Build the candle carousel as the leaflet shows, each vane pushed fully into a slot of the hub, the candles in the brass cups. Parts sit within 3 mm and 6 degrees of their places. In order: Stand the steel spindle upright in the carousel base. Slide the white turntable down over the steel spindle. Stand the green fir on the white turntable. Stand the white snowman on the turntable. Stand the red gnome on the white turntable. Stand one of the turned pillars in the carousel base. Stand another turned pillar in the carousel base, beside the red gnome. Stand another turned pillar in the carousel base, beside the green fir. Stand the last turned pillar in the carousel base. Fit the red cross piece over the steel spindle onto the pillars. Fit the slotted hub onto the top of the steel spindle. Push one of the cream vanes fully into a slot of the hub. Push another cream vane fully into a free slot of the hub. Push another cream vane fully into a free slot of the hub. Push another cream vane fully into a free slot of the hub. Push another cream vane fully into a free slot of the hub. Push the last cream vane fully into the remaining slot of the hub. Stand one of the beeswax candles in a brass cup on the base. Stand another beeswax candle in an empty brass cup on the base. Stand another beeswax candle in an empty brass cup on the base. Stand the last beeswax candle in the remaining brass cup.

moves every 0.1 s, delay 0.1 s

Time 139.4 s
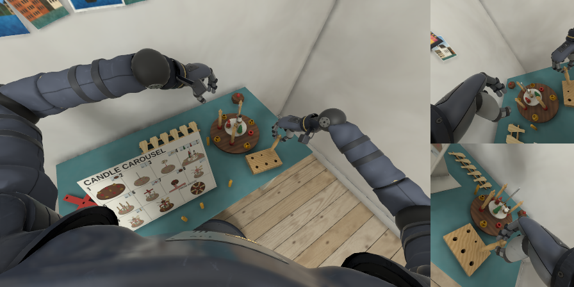C558 R567643349501600500433500574012t515533624i524558625m507561626r490541562l478539556e614599260 L492589352518597519447525419031t515476625i524431626m506431626r490460566l479461559e391561309

R471492544502497500500
R473493542502497500500
R475494538502498499500
R480500529
R486507520501499500500
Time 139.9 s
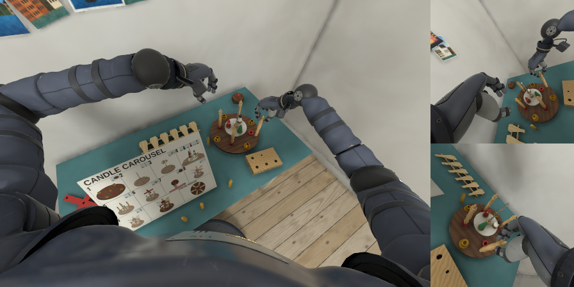C558 R552640373501600502429500571012t515533624i524558625m507561626r490541562l478539556e596597282 L492589352518597519447525419031t515476625i524431626m506431626r490460566l479461559e392561309

R493511511
R498510504501500500500
R501507500
hold
hold
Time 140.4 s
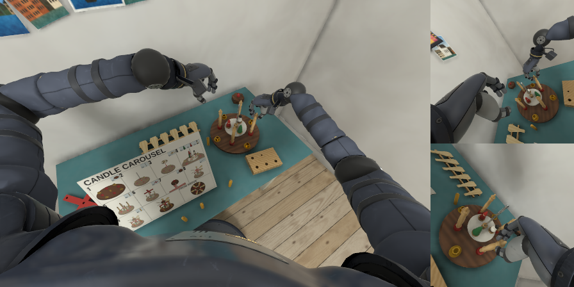C558 R548644379502600503429499570012t515533624i524558625m507561626r490541562l478539556e590597287 L492589352518597519447525419031t515476625i524431626m506431626r490460566l479461559e391561309

hold
hold
R500500500
R500500500501500500500
hold
R500501500
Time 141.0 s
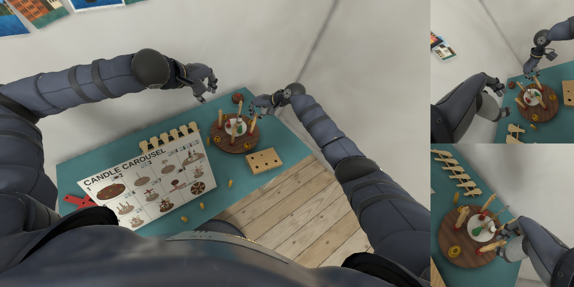C558 R548644379502600504429498570012t515533624i524558625m507561626r490541562l478539556e590597287 L492589352518597519447525419031t515476625i524431626m506431626r490460566l479461559e391561309

R500502500
R500503500
R500504500
hold
R500502499
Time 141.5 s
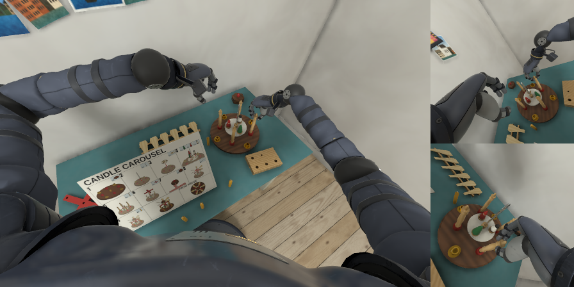C558 R548646379502600504429498570011t515533624i523558625m507560626r490541562l478539556e590597287 L492589352518597519447525419031t515476625i524431626m506431626r490460566l479461559e392561309

hold
hold
R500497500
R500494500
hold
hold
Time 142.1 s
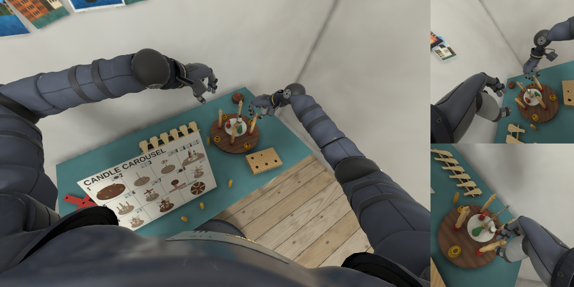C558 R548644379502600504429498570011t515533624i523558625m507560626r490541562l478539556e590597286 L492589352518597519447525419031t515476625i524431626m506431626r490460566l479461559e391561309

hold
R500500500500500499500
R501500500
hold
R501501499
R500502499
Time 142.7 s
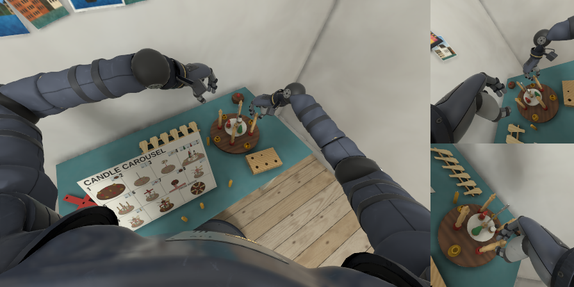C558 R548644379503600504429499570011t515533624i523558625m507560626r490541562l478539556e590597287 L492589352518597519447525419031t515476625i524431626m506431626r490460566l479461559e392561309

R500502500
R500503500
R500504500
hold
hold
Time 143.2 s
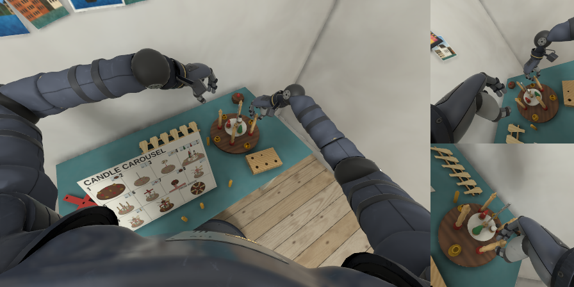C558 R548646379503600504429499570011t515533624i523558625m507560626r490541562l478539556e590598286 L492589352518597519447525419031t515476625i524431626m506431626r490460566l479461559e392561309

hold
R499504500501500499500
R499508500
R499509499
R500508499
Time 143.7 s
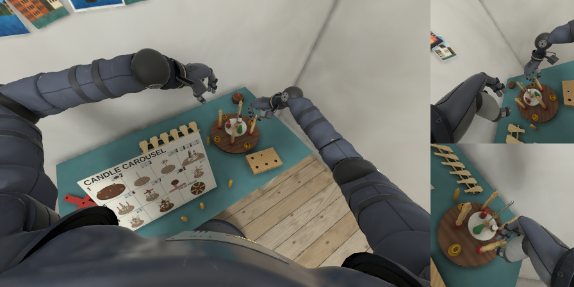C558 R548648379503600505429499570011t515533624i523558625m507560626r490541562l478539556e589598286 L492589352518597519447525419031t515476625i524431626m506431626r490460566l479461559e392561309

R500506499
R500502500
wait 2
Rt500502500
Rt500501500i500499500m500499500
Rt500499500i500501500m500501500
Rt500498500i500503500m500503500
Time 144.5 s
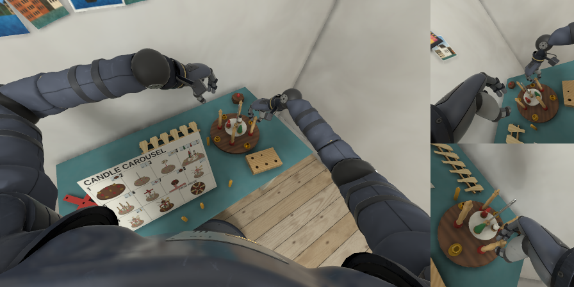C558 R548650379503600505429499570012t515532625i523558625m507560626r490541562l478539556e589599286 L492589352518597519447525419031t515476625i524431626m506431626r490460566l479461559e392561309

Rt500497500i500504500m500504500
Rt500496500i500505500m500505500
Rt500494500i500508500m500507500r500500502l500500502
hold
Rm500503500
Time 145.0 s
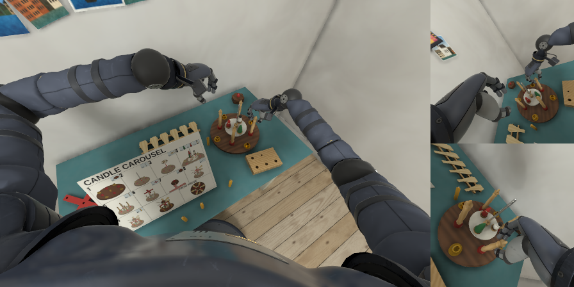C558 R548650379503600505429499570023t515527625i524565625m507567626r491540562l478539557e589599286 L492589352518597519447525419031t515476625i524431626m506431626r490460566l479461559e391561309

Rr500500502l501500502
hold
hold
hold
hold
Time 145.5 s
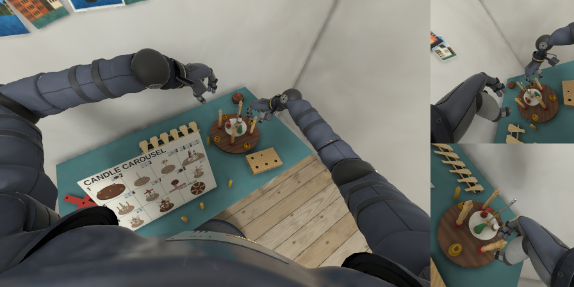C558 R548650379503600505429499570030t515525624i524569625m507570626r491540565l479539560e589599286 L492589352518597519447525419031t515476625i524431626m506431626r490460566l479461559e391561309

R500495500
R499489499
R499481499
R500475497
R504475492
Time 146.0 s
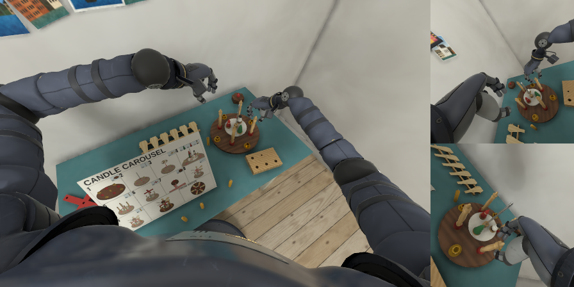C558 R548646378503600505429499570030t515525624i524569625m507570626r491540565l479539560e590598286 L492589352518597519447525419031t515476625i524431626m506431626r490460566l479461559e391561309

R508481486
R514491477
R520498468
R525501461e533503466
R527501458e535500462
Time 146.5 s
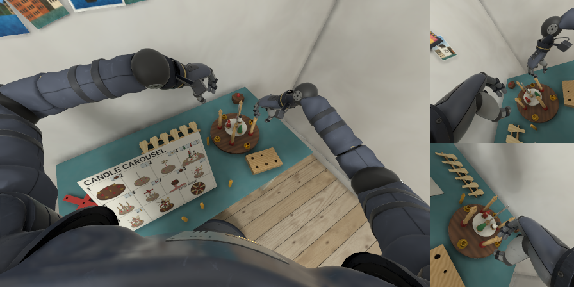C558 R554638368504600505429499570030t515525624i524569625m507570626r491540565l479539560e600598278 L492589352518597518447525419031t515476625i524431626m506431626r490460566l479461559e392561309

R527502457e532498460
R526502459
R522502464
R518502471
R513501480
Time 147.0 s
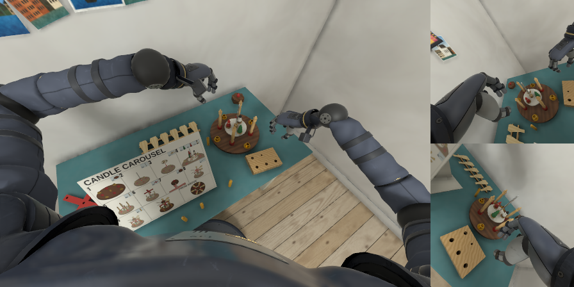C558 R567638346503600505429499570030t515525624i524569625m507570626r491540565l479539560e617597257 L492589353518597519447525419031t515476625i524431626m506431626r490460566l479461559e391561309

R508500489
R503501495
hold
hold
hold
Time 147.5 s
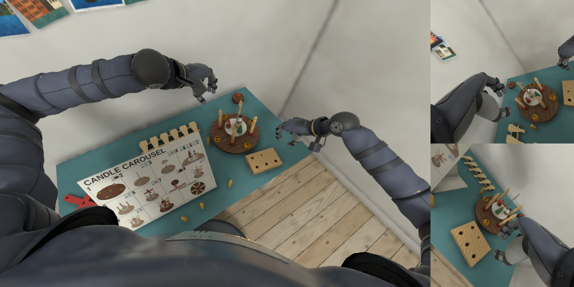C558 R571639340503600505429499570030t515525624i524569625m507570626r491540565l479539560e621595251 L492589352518597519447525419031t515476625i524431626m506431626r490460566l479461559e391561309

L498496498
L496491495
L492484492
L488477488
L483469484
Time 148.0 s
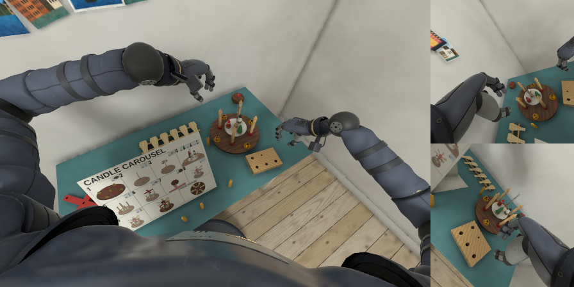C558 R571639340503600505429499570030t515525624i524569625m507570626r491540565l479539560e621595251 L490584350518597519447525419031t515476625i524431626m506431626r490460566l479461559e390559308

L480463482
L480461481
L480462481
L483467483
L486473486
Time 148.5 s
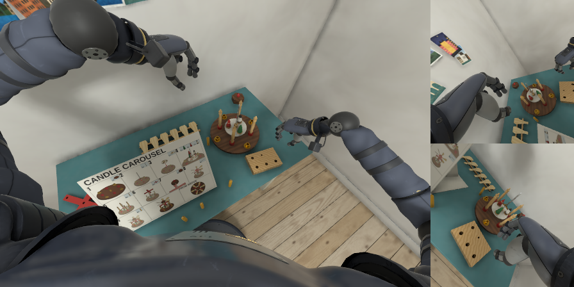C558 R571639340503600505429499570030t515525624i524569625m507570626r491540565l479539560e621595251 L479564340518596519447526419031t515476625i524431626m506431626r490460566l479461559e382550301

L490481491
L494489495
L498495498
hold
hold
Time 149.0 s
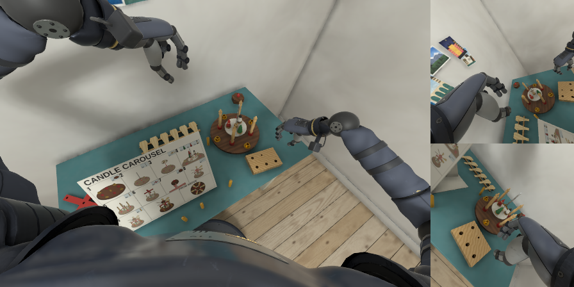C558 R571639340503600505429499570030t515525624i524569625m507570626r491540565l479539560e621595251 L476557336518597519447525419031t515476625i524431626m506431626r490460566l479461559e379546297

hold
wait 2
L499501501500501500500
L499502503500502501500
L499503505499502501500
L498504507499502501500e500506501
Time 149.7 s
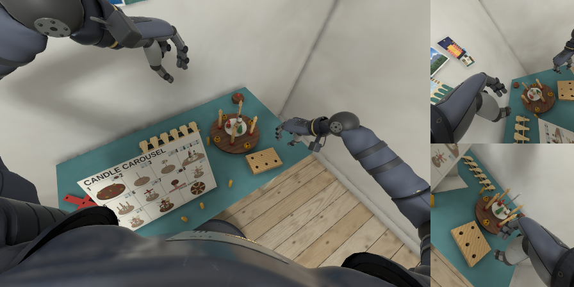C558 R571639340503600505429499570030t515525624i524569625m507570626r491540565l479539560e621595251 L475558337517597518445525420031t515476625i524431626m506431626r490460566l479461559e379546297

L497505509499503502500e502509503
Re500500500 L496506510499504502500e502512503
L495507511499505502500e502514502
L494510513499506502500e503517502
L493512514498506503500e502518502
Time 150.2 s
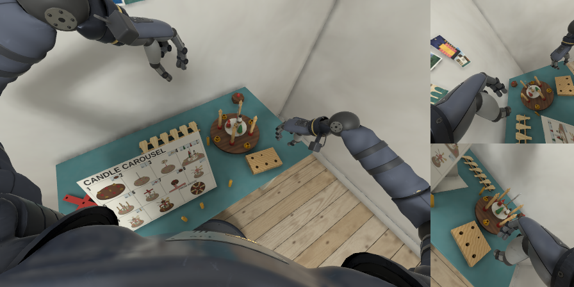C558 R571639340503600505429499570030t515525624i524569625m507570626r491540565l479539560e621595251 L473561343515598515438521424031t515476625i524431626m506431626r490460566l479461559e379551298

L491514515498506502500e502518500
L489516517498506502500e503520500
L487519517498507502500e502523498
L485522517498508501500e502524496
L482526518498507501500e502526494
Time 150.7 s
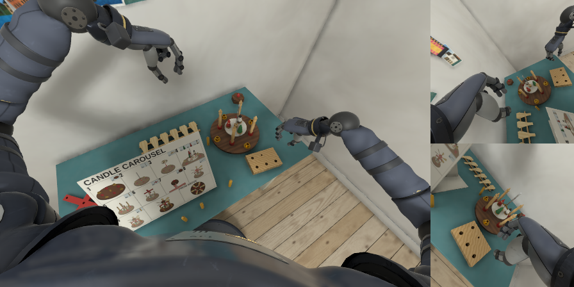C558 R571639340503600505429499570030t515525624i524569625m507570626r491540565l479539560e621595251 L467570351513599509428515432031t515476625i524431626m506431626r490460566l479461559e381562298

L479530517498507501500e502527492
L476533516498507500500e501527489
L473537514498507500500e501527487
L470541512498507500500e501528484
L467545509498506499500e500527481
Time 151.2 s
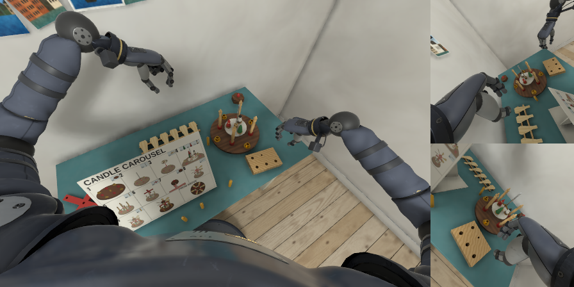C558 R571639340503600505429499570030t515525624i524569625m507570626r491540565l479539560e621595251 L454588360514599503420513442031t515476625i524431626m506431626r490460566l479461559e382577293

L464548505499505499500e500526478
L461551501499505499500e499524476
L458553496499504500500e499522474
L456555490499504500500e499521472
L453555485499503500500e499519470
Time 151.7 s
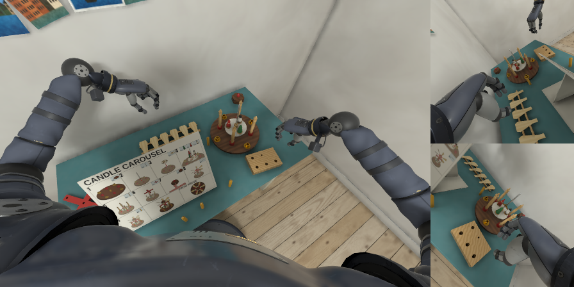C558 R571639340503600505429499570030t515525624i524569625m507570626r491540565l479539560e621595251 L433616360516599499415513449031t515476625i524431626m506431626r490460566l479461559e381591280

L452555480e498516468
L451554474500501500500e498513467
L450552468500501501500e498510467
L450549464e498507467
L451546460500500502500e497504467
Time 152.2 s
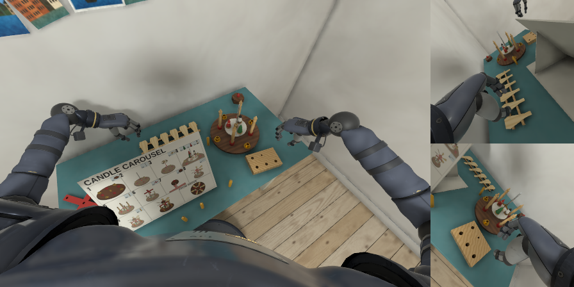C558 R571639340503600505429499570030t515525624i524569625m507570626r491540565l479539560e621595251 L406646346517599498414514451031t515476625i524431626m506431626r490460566l479461559e381600262

L451541456500500503500e497502468
L453536454501500504500
L456532453501500504500
L458527452500499504500
L460522453500499504500
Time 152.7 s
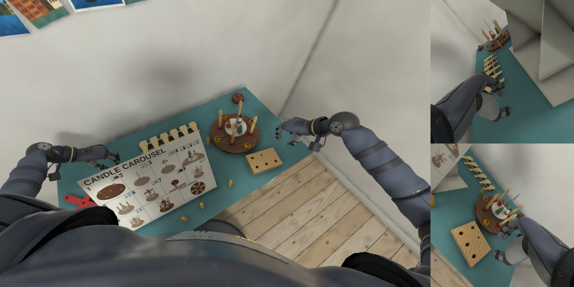C558 R571639340503600505429499570030t515525624i524569625m507570626r491540565l479539560e621595251 L380666322512599500414510451031t515476625i524431626m506431626r490460566l479461559e380601245

L464518455500500505500
L468514459500500505500e496491480
L471511462499499504500
L475507466499499504500
L480505471500500504500
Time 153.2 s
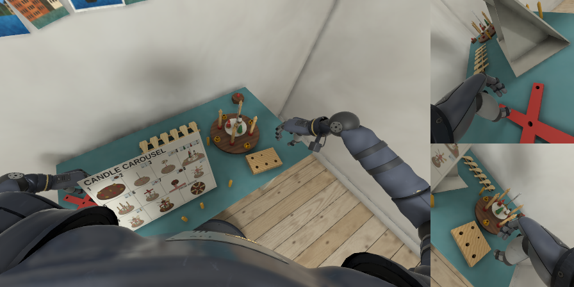C558 R571639340503600505429499570030t515525624i524569625m507570626r491540565l479539560e621595251 L361674299505600500414504449031t515476625i524431626m506431626r490460566l479461559e378598232

L483504477500500503500
L488503482499500502500
L492501488
L496501494500500501500
hold
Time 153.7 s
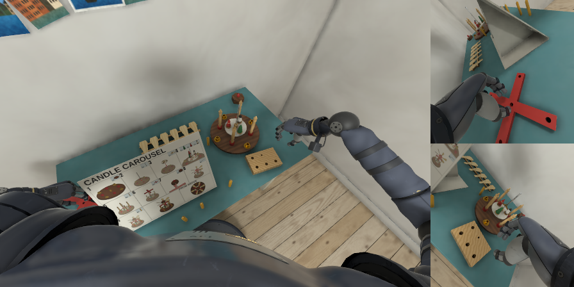C558 R571639340503600505429499570030t515525624i524569625m507570626r491540565l479539560e621595251 L354676289500600500414500449031t515476625i524431626m506431626r490460566l479461559e379596227

L500500500
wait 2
L500499500t500505500i500495500m500495500
Lt500513500i500486500m500486500
Lt500517500i500483500m500483500
Lt500512499m500488499
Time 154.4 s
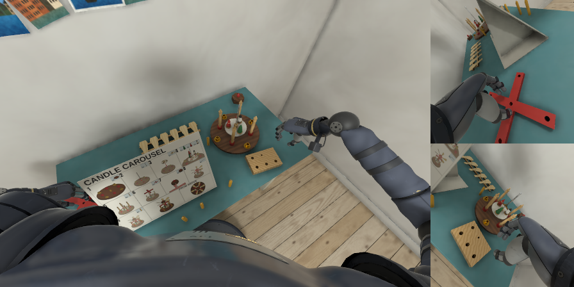C558 R571639340503600505429499570030t515525624i524569625m507570626r491540565l479539560e621595251 L354676288500600500414500449048t515484625i524421626m506421626r490460566l479461559e379596227

hold
hold
L500504500t500501500
L500509500
L500515500
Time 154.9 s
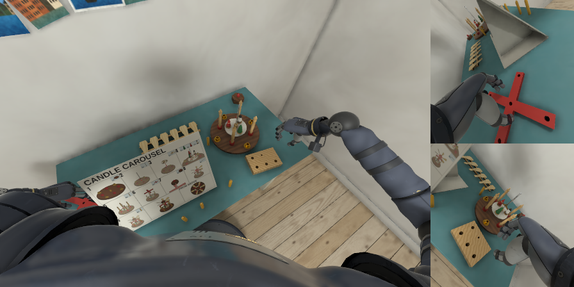C558 R571639340503600505429499570030t515525624i524569625m507570626r491540565l479539560e621595251 L354677289500600500414500449066t515494624i524413626m506413625r490460566l479461559e379596227

L500518500499501500500
L500515501
L500510501
L501506499
L500502499
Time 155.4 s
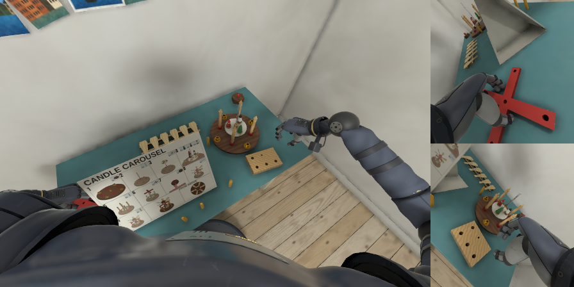C558 R571639340503600505429499570030t515525624i524569625m507570626r491540565l479539560e621595251 L354684289500600499413500450066t515494624i524413626m506413625r490460566l479461559e380600232

hold
Lt500496500i500504500m500504500
Lt500495500m500505500
Lt500495500i500504500m500505500
Lt500495500i500505500m500505500
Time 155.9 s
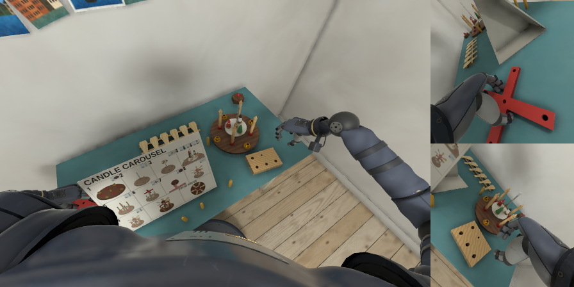C558 R571639340503600505429499570030t515525624i524569625m507570626r491540565l479539560e621595251 L354685289500600499413500450059t515490624i524416626m506417625r490460566l479461559e380600232

Lt500496500i500505500m500505500
Lt500496500i500505500m500505500
Lt500496500i500505500m500505500
Lt500500499i500501500m501500500
Lt500493499i500503499m500502499r500500499
Lt501486499i499505499m500505499r500500497l500500497
Lt501482498i499508499m499507498
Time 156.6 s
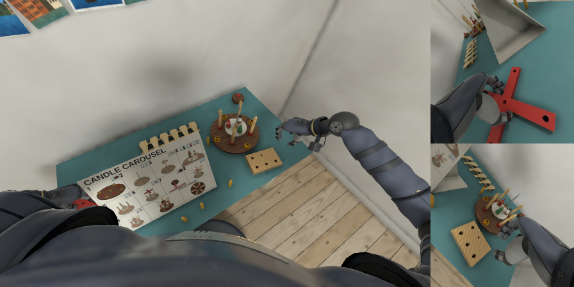C558 R571639340503600505429499570030t515525624i524569625m507570626r491540565l479539560e621595251 L354685289500600499413500450049t515486624i524422625m507422625r490460566l479461559e380600232

Lt501484498m500508498r500500497
L501499500t501483497i500510499m499510498r500500497l501499498
L501497500r500500497l501499498
L500494500r500500497l500499498
L500489500r500500497l500500498e496492493
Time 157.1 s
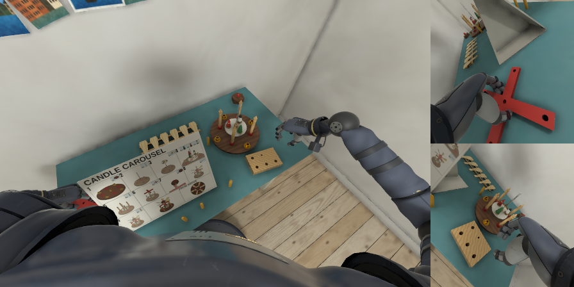C558 R571639340503600505429499570030t515525624i524569625m507570626r491540565l479539560e621595251 L354684289500600499413500450045t515484624i523424625m506424625r490460561l479460555e380600232

L500486500
L500488500r500499498l500499498
L500492500
L500496500
Lr499499499l500499499
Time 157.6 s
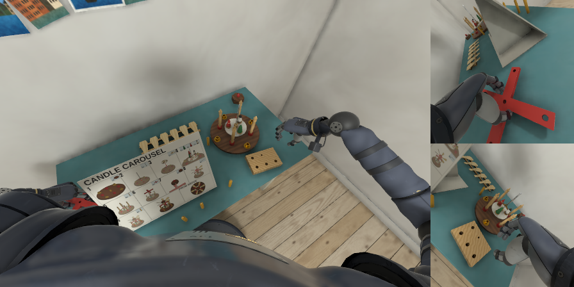C558 R571639340503600505429499570030t515525624i524569625m507570626r491540565l479539560e621595251 L354679289500600499413500450045t515484624i523424625m506424625r491459558l479459552e378596229

hold
hold
L500498504i500508499r500499499
L499497511
L498495522
L498492531
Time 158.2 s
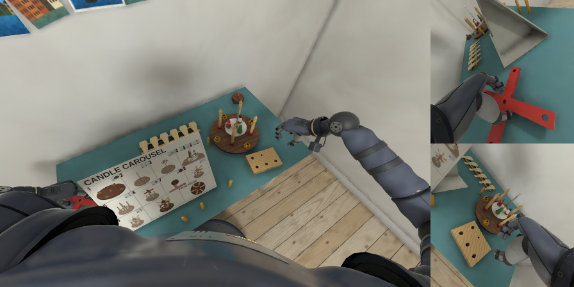C558 R571639340503600505429499570030t515525624i524569625m507570626r491540565l479539560e621595251 L354678291500600499413500450045t515484624i523424625m506424625r490458556l478458551e378596230

L498489541
L498488547
L500487551
L502486551
L506485550
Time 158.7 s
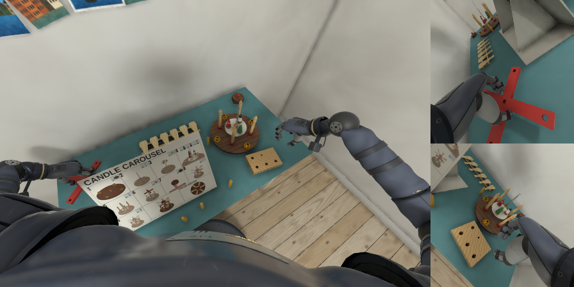C558 R571639340503600505429499570030t515525624i524569625m507570626r491540565l479539560e621595251 L353672313500600499413500450045t515484624i523424625m506424625r490458556l478458551e376596249

L510485549
L513484549
L517483547
L522483545
L526483543
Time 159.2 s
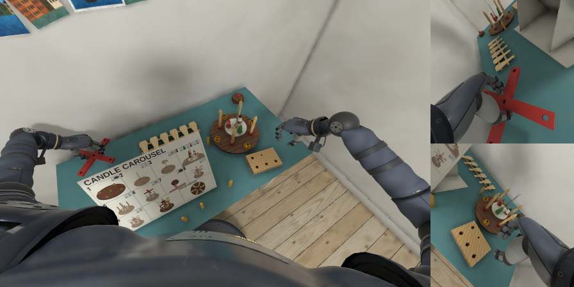C558 R571639340503600505429499570030t515525624i524569625m507570626r491540565l479539560e621595251 L359664340500600499413500450045t515484624i523424625m506424625r490458556l478458551e380595271

L531484539
L534484536
L537483533e509501513
L540483531e508501511
L543484527
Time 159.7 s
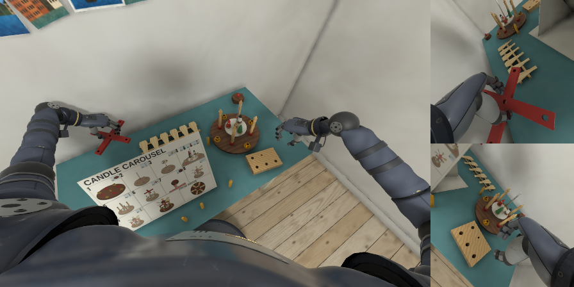C558 R571639340503600505429499570030t515525624i524569625m507570626r491540565l479539560e621595251 L376655361500600499413499450045t515484624i523424625m506424625r490458556l478458551e385595283

L544484524t500483497i501508499r500499500
L545484522
L546485520
L547485519
L547485519
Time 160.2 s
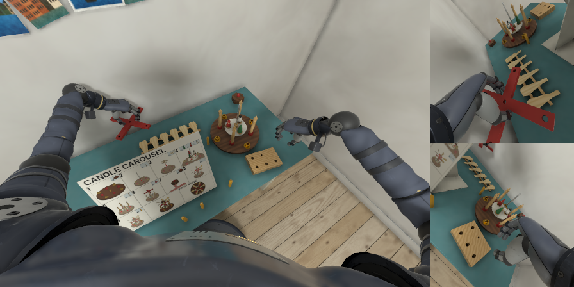C558 R571639340503600505429499570030t515525624i524569625m507570626r491540565l479539560e621595251 L400647374500600499413499450045t515484624i524424625m506423625r490457556l478458551e391597289

L548485518
L548485516
L548486515
L549487514
L550487512
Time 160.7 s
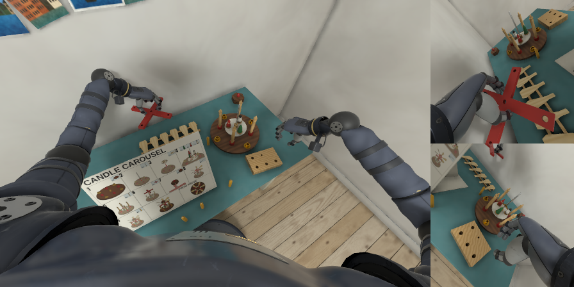C558 R571639340503600505429499570030t515525624i524569625m507570626r491540565l479539560e621595251 L427639384500600499413499450045t515484624i524424625m506423625r490457556l478458551e401598297

L550487510
L550487508501500500500
L551488507
L551489505
L552489504
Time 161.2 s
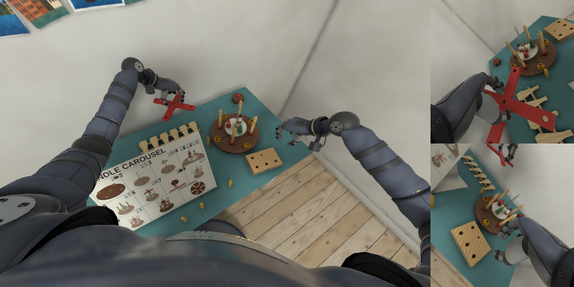C558 R571639340503600505429499570030t515525624i524569625m507570626r491540565l479539560e621595251 L454632389500600500413500450045t515484624i524424625m506423625r490457556l478458551e414599305

L552490502
L552491500
L551491499
L551491497
L552491495
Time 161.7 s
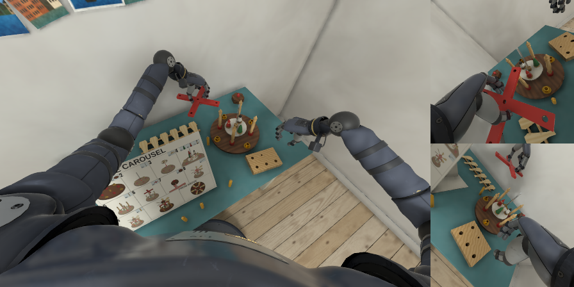C558 R571639340503600505429499570030t515525624i524569625m507570626r491540565l479539560e621595251 L483627390500600500414500450045t515484624i524424625m506423625r490457556l478458551e429598311

L552492494
L552493494
L551493494
L548493493t502483497
L544494493
